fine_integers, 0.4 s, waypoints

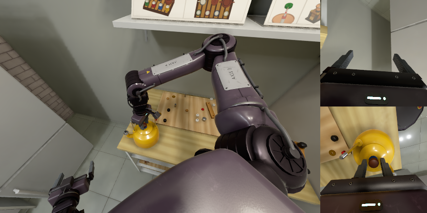R 433 -160 136, 0 0 -100, -49 87 0, 36. L 427 203 85, 88 -9 -47, 16 98 9, 110. Base. Head -35 48. Camera 119 -46 648, 55 -38 -74, -57 -82 0
43309,-15951,13628,7892,-30374,-12,3634,42713,20287,8505,2195,20518,-2,11000,0,0,0,-6120,8372

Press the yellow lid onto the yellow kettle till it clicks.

43246,-15929,13828,18950,-25005,-15,3634,42694,20308,8496,2199,20515,7,11000,6,6,1,-6102,8368
